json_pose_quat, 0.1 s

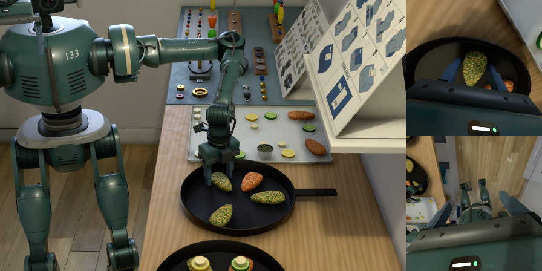R 346 -67 475, 0 0 -100, 0 -100 0, 110. L 343 431 21, 1 0 -100, -28 96 0, 61. Base. Camera 1650 70 1014, -82 20 -53, 24 97 -1
{"right": {"position": [0.346, -0.067, 0.475], "rotation": [0.000, 1.000, 0.000, 0.000], "gripper": 0.110}, "left": {"position": [0.343, 0.431, 0.021], "rotation": [0.003, -0.143, 0.990, -0.001], "gripper": 0.061}, "base": [0.000, 0.000, 0.000]}

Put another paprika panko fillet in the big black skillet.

{"left": {"position": [0.342, 0.431, 0.029], "rotation": [0.004, -0.143, 0.990, -0.001]}}
